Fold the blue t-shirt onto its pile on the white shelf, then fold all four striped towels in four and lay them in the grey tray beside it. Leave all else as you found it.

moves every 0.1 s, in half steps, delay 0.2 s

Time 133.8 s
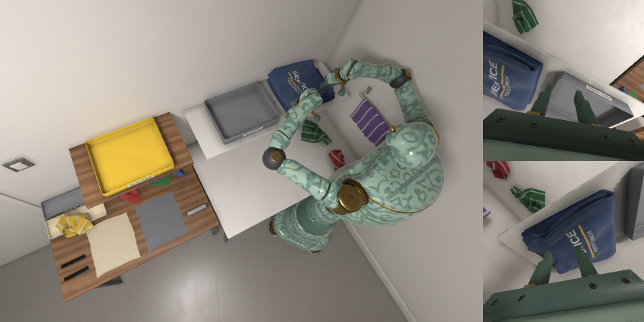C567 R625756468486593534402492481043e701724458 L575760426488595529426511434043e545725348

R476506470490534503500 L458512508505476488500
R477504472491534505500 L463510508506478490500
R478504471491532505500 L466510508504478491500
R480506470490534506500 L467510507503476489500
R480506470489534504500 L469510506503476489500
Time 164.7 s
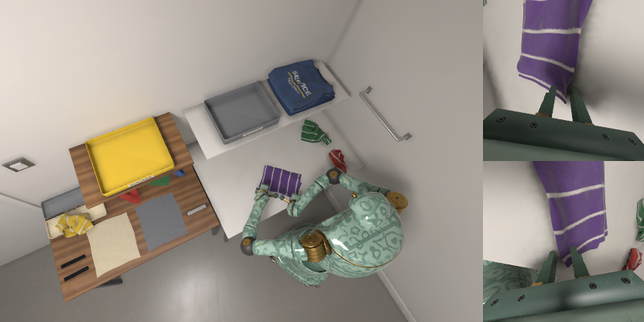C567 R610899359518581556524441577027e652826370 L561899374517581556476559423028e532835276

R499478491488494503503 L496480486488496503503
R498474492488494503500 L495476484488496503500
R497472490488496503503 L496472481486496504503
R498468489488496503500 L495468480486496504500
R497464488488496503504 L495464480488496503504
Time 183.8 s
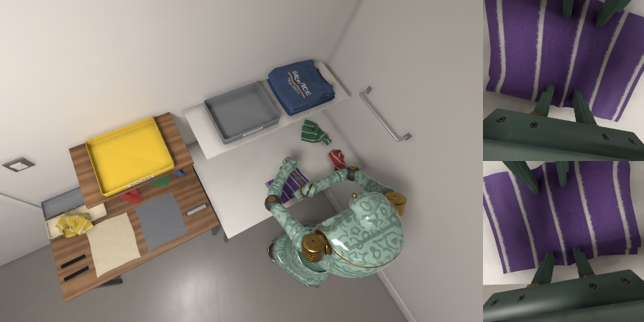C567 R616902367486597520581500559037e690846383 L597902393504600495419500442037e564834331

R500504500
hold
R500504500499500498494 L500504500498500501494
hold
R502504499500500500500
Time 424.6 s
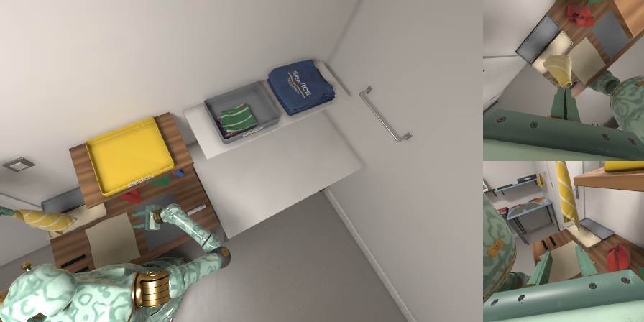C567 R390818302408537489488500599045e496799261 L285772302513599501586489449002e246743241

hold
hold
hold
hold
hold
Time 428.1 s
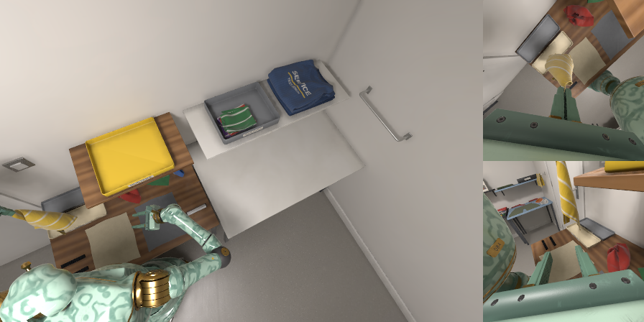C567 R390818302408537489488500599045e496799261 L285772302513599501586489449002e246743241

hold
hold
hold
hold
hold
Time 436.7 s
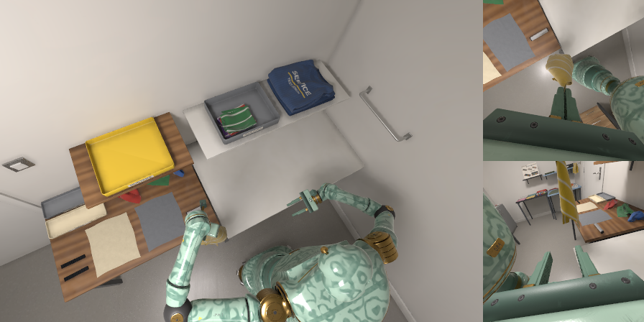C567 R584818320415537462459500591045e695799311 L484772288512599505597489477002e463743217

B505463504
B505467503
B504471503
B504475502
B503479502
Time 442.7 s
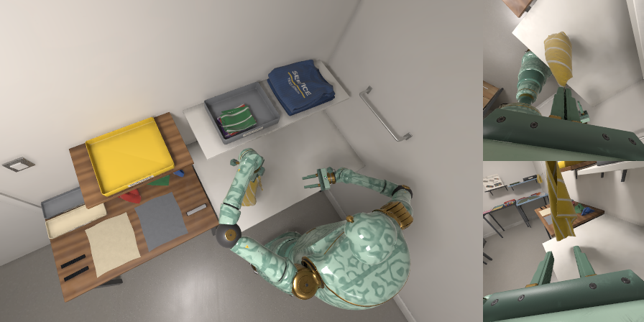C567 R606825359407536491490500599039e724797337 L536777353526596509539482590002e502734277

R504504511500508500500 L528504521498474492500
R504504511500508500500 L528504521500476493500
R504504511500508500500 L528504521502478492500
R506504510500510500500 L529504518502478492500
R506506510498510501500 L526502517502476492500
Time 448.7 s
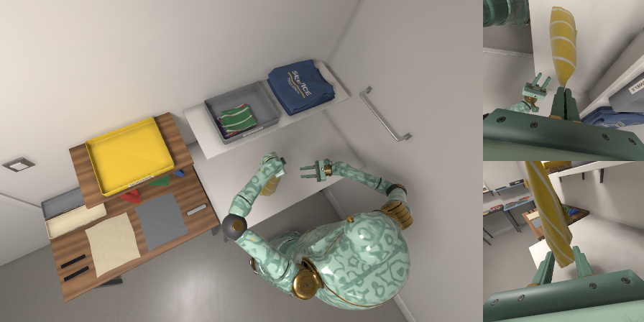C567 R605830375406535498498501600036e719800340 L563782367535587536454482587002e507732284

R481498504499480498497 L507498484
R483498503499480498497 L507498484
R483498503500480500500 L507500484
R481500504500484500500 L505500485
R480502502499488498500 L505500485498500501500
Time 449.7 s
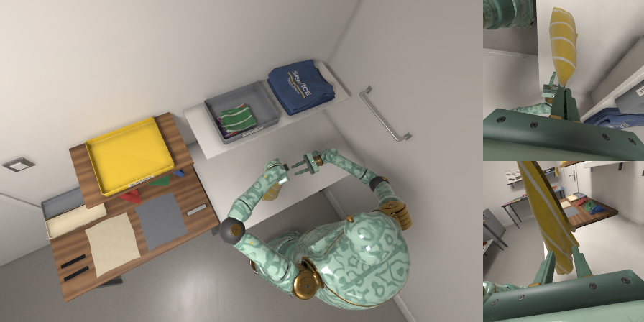C567 R594830378412537469467502594033e700803351 L566782359534587535454483587002e505729280

R476502498500490500500 L507498484e500480488
R475502496500490500500 L507498484e501482490
R476502495500490500500 L506500483e501484490
R476502495500490500500 L505498485e502484492
R474504492499490498500 L507500484e502484492
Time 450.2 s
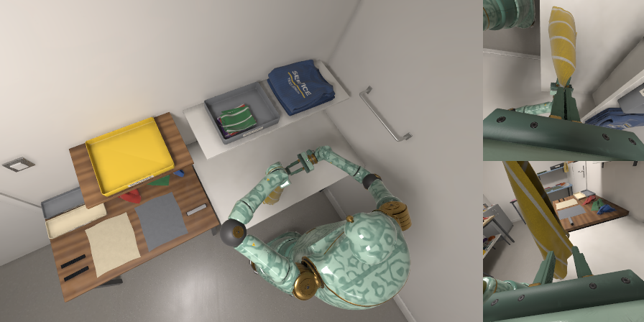C567 R588831377416537461458502591033e692803354 L568782355534587535454483587002e506723278

R474502492501490497500 L507500484e504480491
R474504492502490499500 L507500484e504480491
R473504490500490500500 L507498484e504482491
R475504489500492500500 L505498485e504482491
R484502493
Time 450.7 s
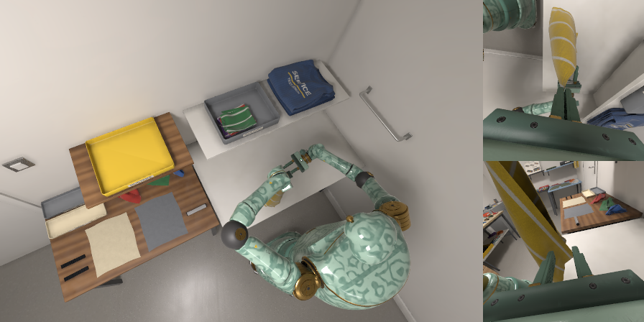C567 R581832375421538453450503586033e682803357 L570782351534587535455482587002e507719276

R495500499500498500500 L502498496
hold
hold
hold
hold
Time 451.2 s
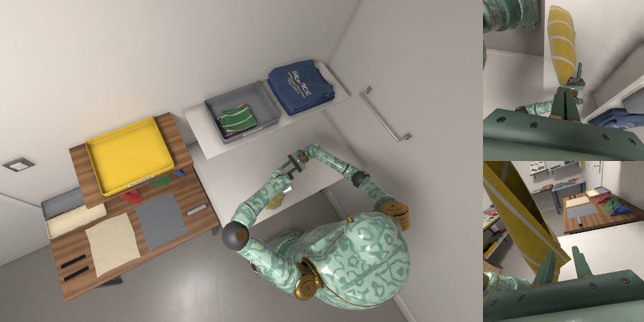C567 R578833374422538450447503585033e677803358 L570782350534587535455483587002e508716274

hold
hold
hold
hold
hold
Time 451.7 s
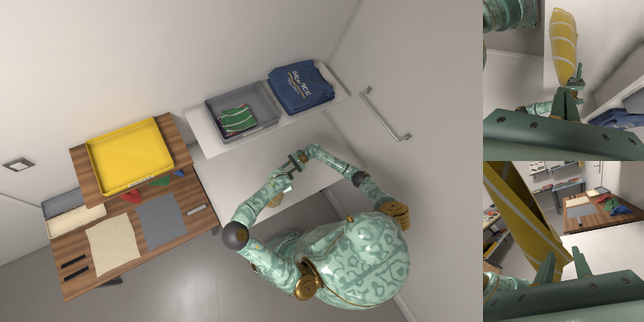C567 R578833374422538450447503585033e677803358 L570782350534587535455483587002e508716274

hold
hold
hold
hold
hold
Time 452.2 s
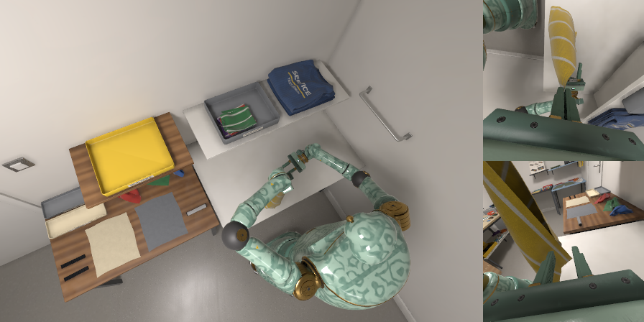C567 R578833374422538450447503585033e677803358 L570782350534587535455483587002e508716274

hold
hold
hold
hold
hold
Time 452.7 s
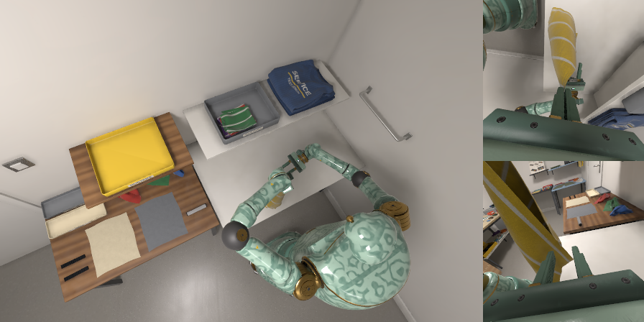C567 R578833374422538450447503585033e677803358 L570782350534587535455483587002e508716274

hold
hold
hold
hold
hold
hold
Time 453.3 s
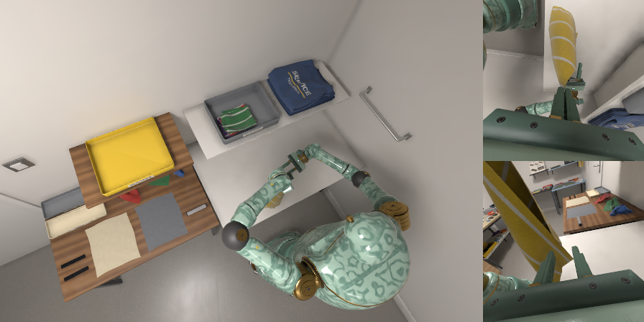C567 R578833374422538450447503585033e677803358 L570782350534587535455483587002e508716274

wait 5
R495504491
R490508483500500500497
R486508480
R484508481
R485510483
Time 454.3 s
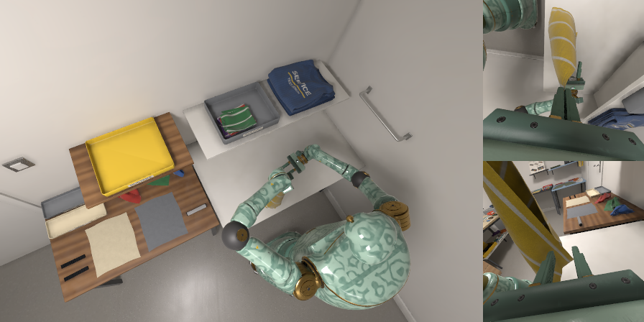C567 R577834373422538450447503585033e677804357 L570782350534587535455483587002e508716274

R485510483
R482510485
R479508484
R479508487
R480510486500500500497
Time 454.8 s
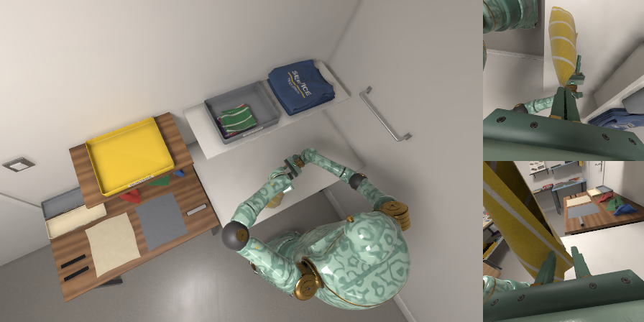C567 R572836368422538450447503585030e674806355 L570782350534587535455483587002e508716274

R484508488500500500497
R489504493
R495500496
R499500498
hold
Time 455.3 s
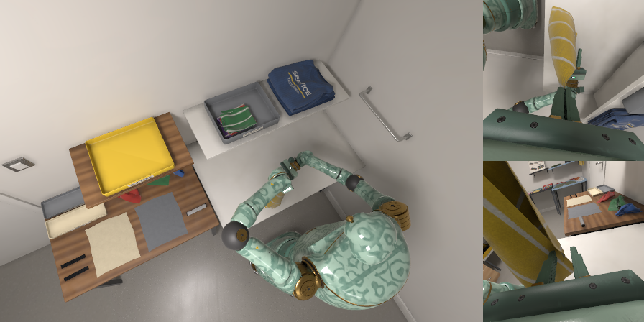C567 R567839365422538450447503585027e670807354 L570782350534587535455483587002e508716274

R500500500500500500493
hold
hold
R502498499500500500493
hold
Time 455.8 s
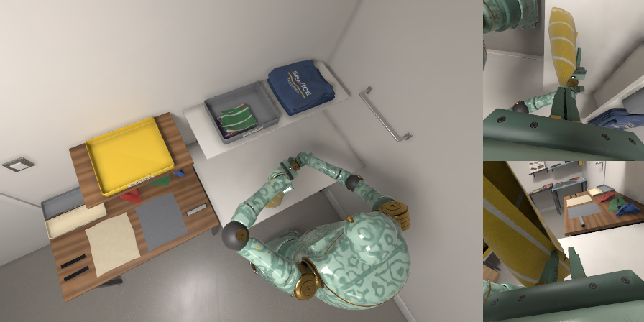C567 R567839365422538450447503585020e670807354 L570782350534587535455483587002e508716274

R499498498500500500496
R499500498
R500500500500500500497
hold
R500498500500500500497
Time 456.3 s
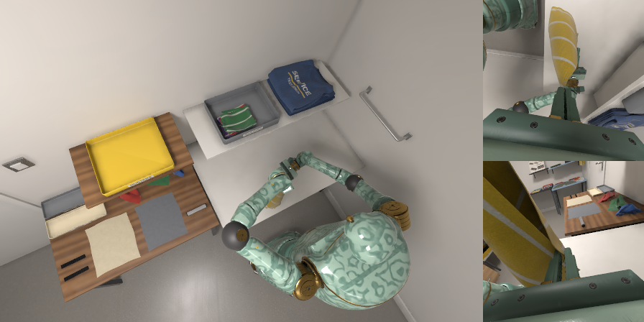C567 R567839365422538450447503585007e670807354 L570782350534587535455483587002e508716274

hold
hold
R502500499500500500504
hold
hold
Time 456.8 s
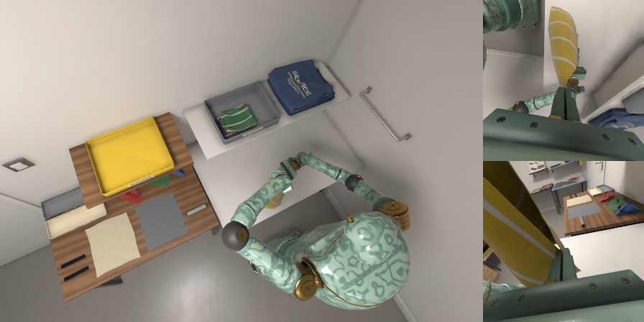C567 R567839365422538450447503585002e669807354 L570782350534587535455483587002e508716274

hold
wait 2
R502498499502500496500 L498498497500514500500
L494498494499528503500
R502496499502500496500 L493498495498532504500
R505496497503500494500 L494500494498534504500
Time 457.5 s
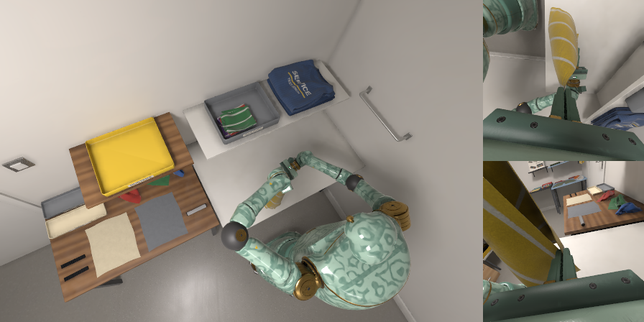C567 R567839365423539450447503585002e670807354 L570782349536587533461482590002e507717274

R508496498503500494500 L496500493498534504500
R508494498501500495500 L495498491499534505500
R508494498501500495500 L493498492499534505500
R508494498502498496500 L493500492498534504500
R508494498502498496500 L493500492498534504500
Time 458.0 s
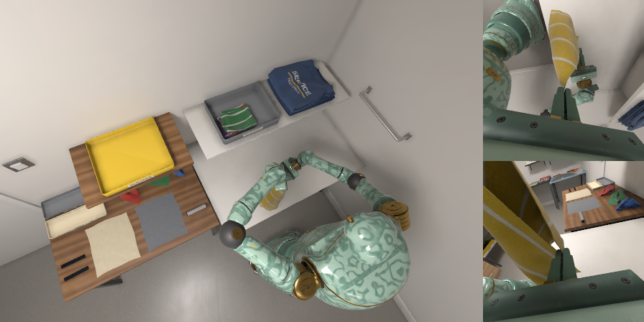C567 R569838365425544451447504585002e672805355 L568782347540590519492483598002e505723277

R511492498503500494500 L493500492499534505500
R512490497503500494500 L495498491499534505500
R511490496501500495500 L495500491499534505500
R512494497502500492500 L493502492501534506500
R515492498504498491500 L493500492504534507500
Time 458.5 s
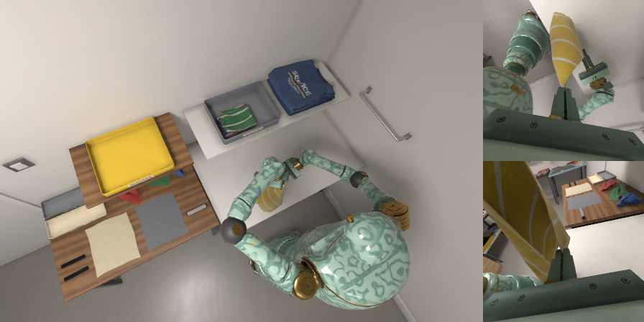C567 R571836365427549452447505585002e675804357 L566782345540592504524486596002e506726280

R518490499505498488500 L495500491505534509500
R521490497505500488500 L496500489506534510500
R523490496505500488500 L497500488506532510500
R527486498505498488500 L497500488506532510500
R527486498505498488500 L496502486506534510500
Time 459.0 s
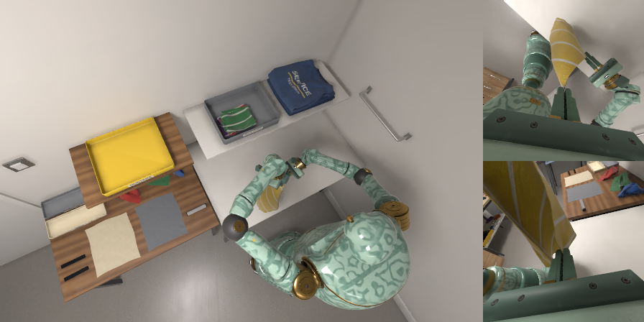C567 R576834364433558454448507585002e679800360 L565782343532595496554485583002e508727283

R527486498505498488500 L496502486505534509500
R527484496506498490500 L498502485505532509500
R527484496506498490500 L498500485506532510500
R527484496505500488500 L498500485506534510500
R526484494505500488500 L498502485505534509500
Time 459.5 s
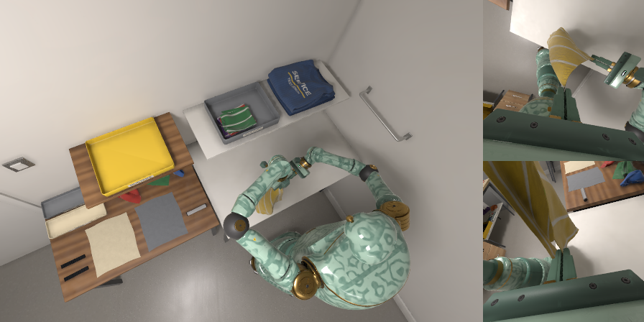C567 R583830364440567456447508585002e684795363 L564783340522597493578487562002e509727284

R525484492504498486500 L498502485505534504500
R526482494505498485500 L498502485504534500500
R528480493505498485500 L498504485503534498500
R530480492505500485500 L497506483502534499500
R529478490505500485500 L499506482502534499500
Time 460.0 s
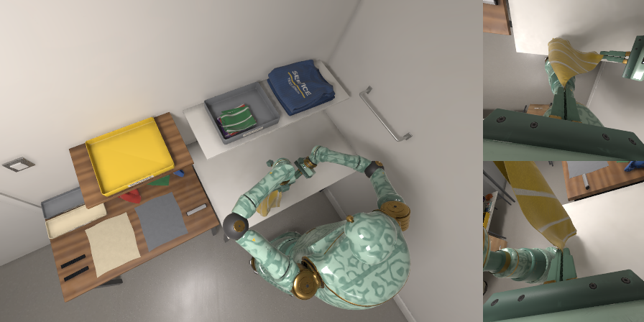C567 R590825362449576460448510585002e688789366 L563784336515599492594488533002e508728284

R531476489507498484500 L501506481503534498500
R530476487507498484500 L501506481503534498500
R527478487505498485500 L498508480504534500500
R529478486505498485500 L498508480504534500500
R526478485505498485500 L499508482503534498500
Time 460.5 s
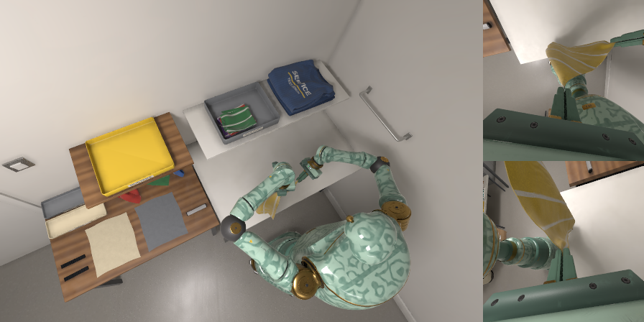C567 R598819360460584464449512585002e691781369 L563785331513599490599487502002e506732283

R522480482505500485500 L501510481502534499500
R519482482506500487500 L500510479502534499500
R519482477506498487500 L501512478503534498500
R519482473505498485500 L500512477504534495500
R519482468505500485500 L501514474504534495500
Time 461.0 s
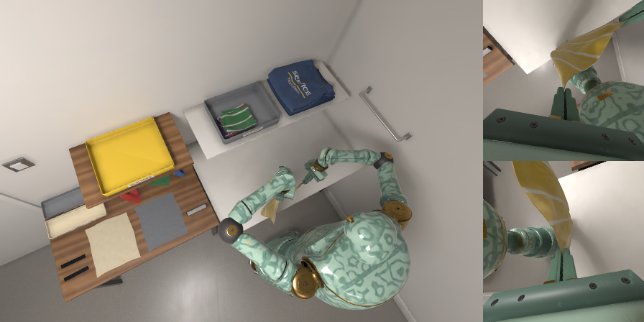C567 R605814355471591469451513586002e692774372 L563788326511599489594486470002e504736281

R520482467504500486500 L502516471501532495500
R522480466504498486500 L503518470501534495500
R523482468505498485500 L503518470502534496500
R523482468505500485500 L502520471504534495500
R520484470506500487500 L503522473504534495500
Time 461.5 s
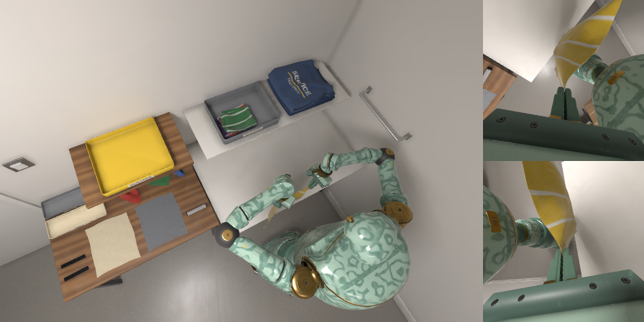C567 R610809347483595474452515586002e690768374 L563793319512599488579483441002e501742278

R518486471506498487500 L502524476502534496500e492540491
R516488477504498486500 L501524478501534495500e495538491
R512492484504500486500 L503526485501534495500
R508496490504500486500 L501526490504530495500
R506500494504500491500 L501526495503518498500
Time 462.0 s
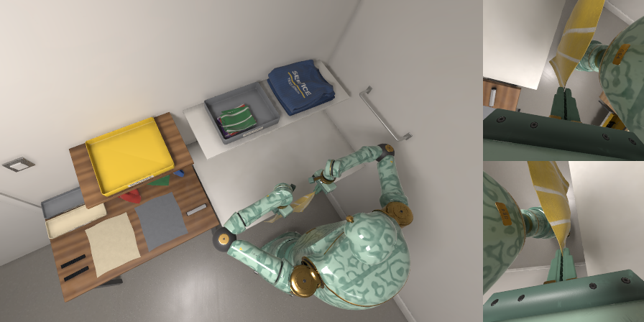C567 R615806340495598479453517587002e685760377 L564799312513598487556482419002e499751275

R502506499 L501528497
R500514500 L502530499500502500500
R502522499 L500532500
R502528499 L500534500
R500534500 L500536500
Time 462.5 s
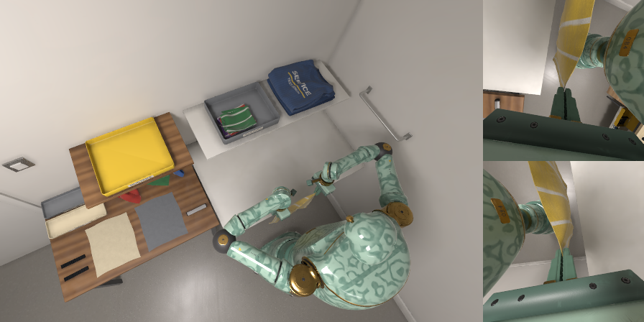C567 R616808339501598481454517587002e682759377 L564807312513598487546483413002e499758274

R500540500 L500538500
R500544500 L500540500
R500550500 L500542500
R498554501 L501542502
R498558501 L501544502e507540492
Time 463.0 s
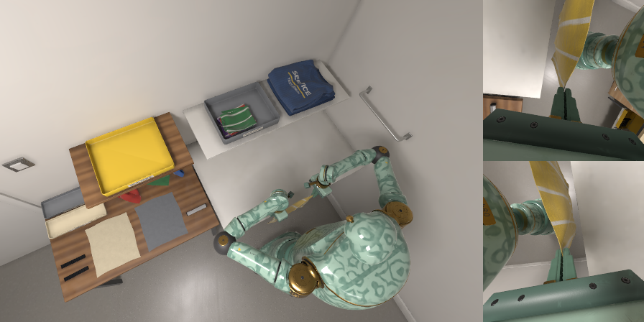C567 R616818339501598481454517587002e682766376 L564818312513598487546483413002e500766273

R500556500 L500542500
R500534500 L500526500
R500510500
hold
hold
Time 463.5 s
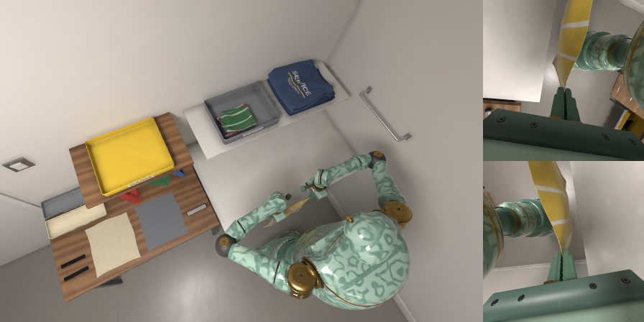C567 R615831339501598481454517587002e683775373 L564828312513598487546483413002e501774271

hold
hold
hold
hold
hold
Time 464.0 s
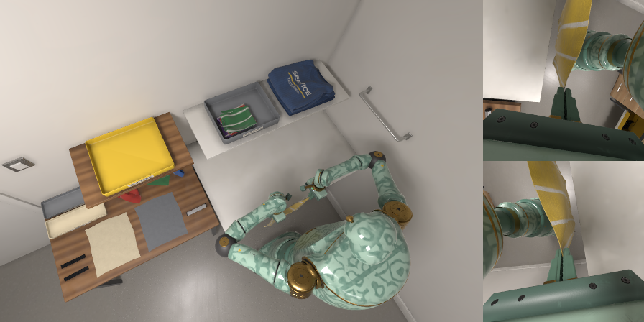C567 R615831339501598481454517587002e683775373 L564828312513598487546483413002e501774271

hold
hold
hold
hold
hold
